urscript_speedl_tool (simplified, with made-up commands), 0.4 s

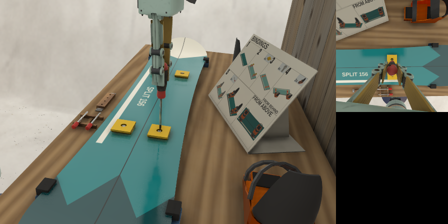R 1 293 794, 4 100 -1, -32 0 -95, 32. Base. Camera 483, 3 46 89, 100 -7 0

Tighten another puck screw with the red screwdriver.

speedl(in_tool([0.001, 0.007, -0.001, 0.05, -0.01, -1.46]), a=5)
rq_move(221)
set_base([0.000, 0.000, 0.000])
